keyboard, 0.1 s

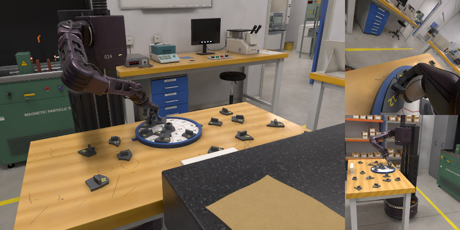R -121 461 1118, -3 100 3, 66 0 75, 6, tips 12 29 104, 21 47 106, 6 49 105, -8 36 47, -18 35 43. Base. Camera 497, -1 36 93, 100 3 0

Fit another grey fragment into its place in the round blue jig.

> z2 thumb 0 -3 1 index 0 2 1 middle 0 2 0
